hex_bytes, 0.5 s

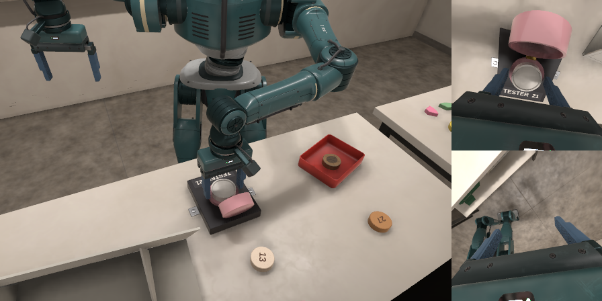R -370 420 709, 0 100 0, -100 0 -2, 110. L 14 577 488, 0 100 -2, -91 0 -41, 73. Base. Camera 633, 2 68 73, 100 -3 0

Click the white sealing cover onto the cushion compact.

8008008008008008000006BF78354F8157F580248C800800800
